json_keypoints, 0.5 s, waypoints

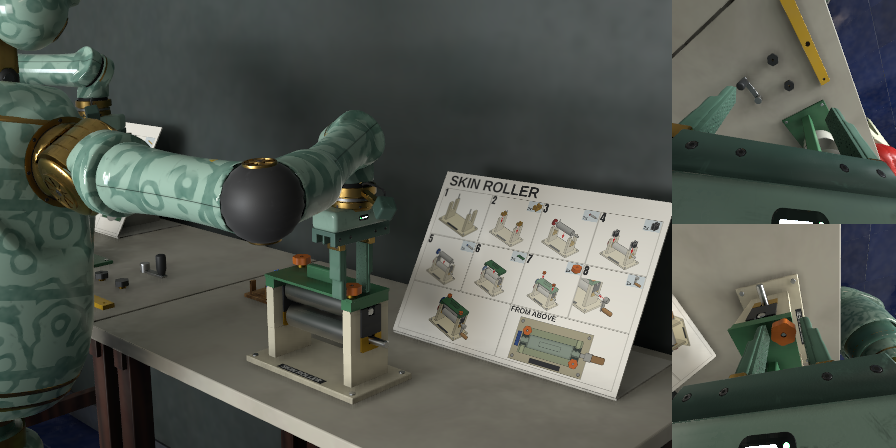R 380 -430 161, 0 1 -100, -100 0 0, 38. L 400 298 233, 0 -1 -100, -71 70 -1, 110. Base. Camera -495 -1299 547, 68 70 -23, 71 -70 -1
{"right": {"points": [380.4, -431.5, 281.1, 409.4, -430.3, 161.0, 350.9, -430.5, 161.2]}, "left": {"points": [400.1, 299.4, 353.1, 354.1, 343.7, 232.5, 446.3, 252.0, 233.8]}, "base": [0.0, 0.0, 0.000]}

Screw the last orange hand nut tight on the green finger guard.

{"right": {"points": [381.1, -432.2, 281.4, 390.4, -428.9, 161.4, 370.5, -431.5, 161.5]}, "left": {"points": [400.1, 299.4, 353.1, 354.1, 343.7, 232.5, 446.3, 252.1, 233.7]}, "base": [0.0, -0.1, 0.000]}
